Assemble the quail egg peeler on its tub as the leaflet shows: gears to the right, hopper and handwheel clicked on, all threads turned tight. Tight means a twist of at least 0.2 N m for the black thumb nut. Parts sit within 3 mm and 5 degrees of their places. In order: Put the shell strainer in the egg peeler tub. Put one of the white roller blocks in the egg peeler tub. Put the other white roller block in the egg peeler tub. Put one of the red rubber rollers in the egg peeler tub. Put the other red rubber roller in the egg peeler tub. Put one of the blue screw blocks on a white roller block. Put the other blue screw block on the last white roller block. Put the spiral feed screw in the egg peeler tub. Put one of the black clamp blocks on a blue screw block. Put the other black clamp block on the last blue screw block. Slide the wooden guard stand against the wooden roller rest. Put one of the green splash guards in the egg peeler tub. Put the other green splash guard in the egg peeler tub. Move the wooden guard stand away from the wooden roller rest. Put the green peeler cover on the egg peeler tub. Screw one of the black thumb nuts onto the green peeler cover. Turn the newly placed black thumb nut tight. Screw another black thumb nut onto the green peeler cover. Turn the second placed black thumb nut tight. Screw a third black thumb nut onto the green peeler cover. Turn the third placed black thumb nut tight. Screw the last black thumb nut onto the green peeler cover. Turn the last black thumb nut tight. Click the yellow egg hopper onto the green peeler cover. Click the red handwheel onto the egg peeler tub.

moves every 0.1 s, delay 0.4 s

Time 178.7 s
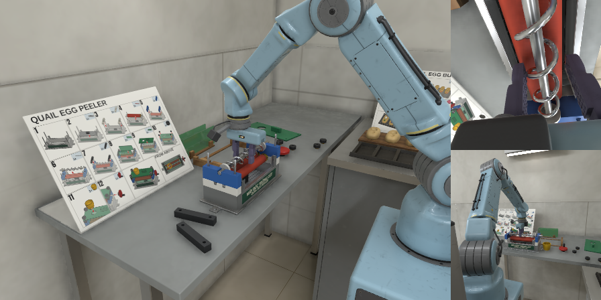C523 R510593459500600500583500445039e557492415

R498453493500484500490
R494466481500481500500
R491480466500481500500
R487492454500481500500
R486498447500480500500
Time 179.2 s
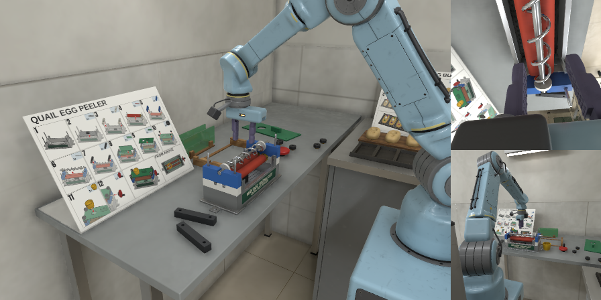C523 R510575459500600500588500452039e565486412

R485502445500480500500
R485505445501479500500
R485512446500479499500
R486518447500478499500
R487527451500477500500
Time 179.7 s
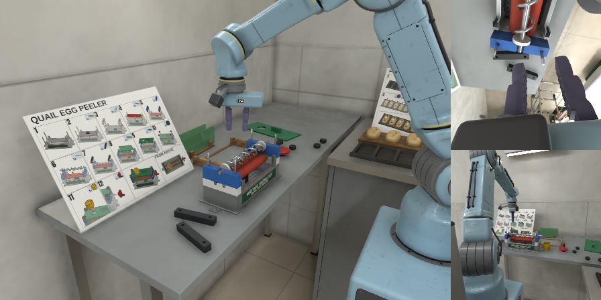C523 R505565440500600499599500486029e572482405

R488533457500478501500
R489541462500479500500
R491544467500480500500
R492544472500481500500
R494540476500483500500
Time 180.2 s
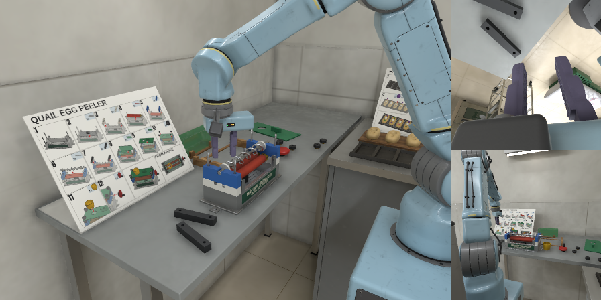C523 R497573411500600500596500527029e568483397

R495530482500488500500
R497520488500492501500
R499509495
R500502499500499500500
hold
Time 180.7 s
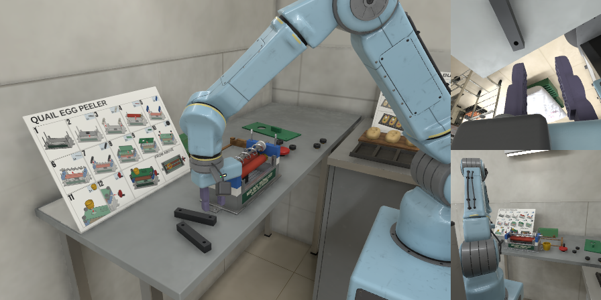C523 R493596394500600500580499560029e556492392

hold
R495506501
R490512502
R487518502
R487520502
